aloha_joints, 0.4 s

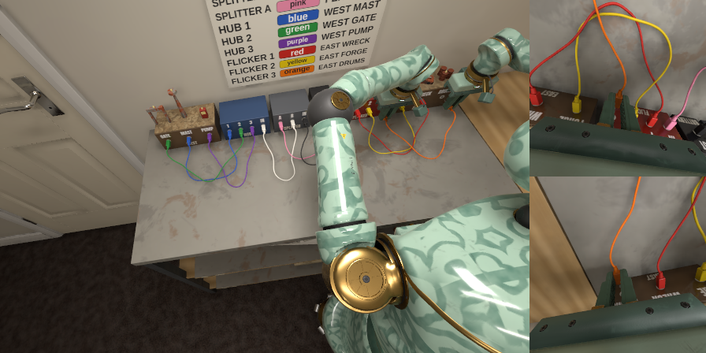R joints 115 46 -89 95 -127 109 -165, 614 -243 53, 14 0 -99, 0 100 0, 11. L joints 126 1 -106 72 -105 92 -139, 613 -34 53, 17 0 -99, 0 100 0, 11. Torso joints 138. Base. Camera 77 363 692, 51 2 -86, -13 -99 -9
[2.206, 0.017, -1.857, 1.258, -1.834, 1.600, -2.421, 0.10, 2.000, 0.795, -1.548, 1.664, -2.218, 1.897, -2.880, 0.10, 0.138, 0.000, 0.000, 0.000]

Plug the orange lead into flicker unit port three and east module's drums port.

[2.199, -0.005, -1.862, 1.198, -1.826, 1.608, -2.454, 0.00, 2.002, 0.774, -1.551, 1.622, -2.215, 1.892, -2.898, 0.00, 0.138, 0.000, 0.000, 0.000]
